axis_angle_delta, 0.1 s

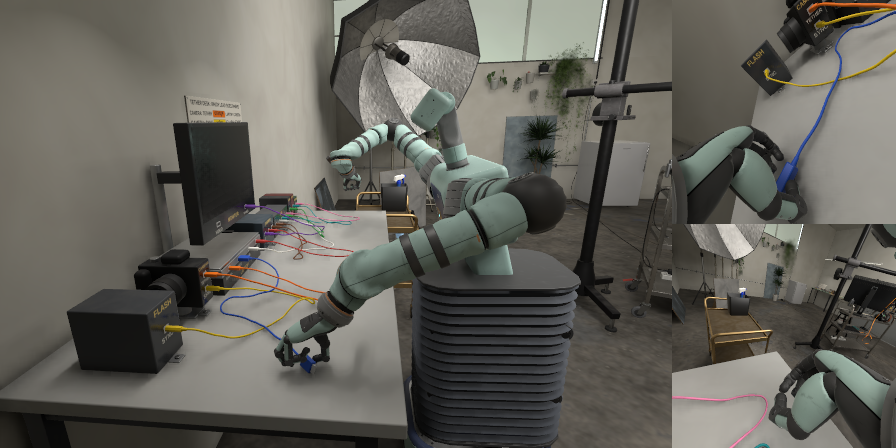R 444 -407 141, 29 -40 -87, -82 -58 0, 0, tips 14 32 90, 15 48 92, 5 36 62. L 467 560 7, 4 -6 -100, -95 -30 -2, 18, tips 14 -18 90, 14 -61 92, 5 -36 62. Base. Camera 346 1099 423, 10 -96 -27, -99 -10 -2

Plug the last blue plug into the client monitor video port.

right position: 0.0 0.0 0.0; rotation: 0.95 -0.32 0.04 0.1; gripper: 0.0; thumb: 0.1 0.0 0.1; index: 0.0 0.0 0.0; middle: 0.0 0.0 0.0
left position: 0.6 0.1 0.0; gripper: 1.8; thumb: 0.0 0.0 0.0; index: 0.0 0.0 0.0; middle: -0.1 0.0 -0.1
base: 0.0 0.0 0.0
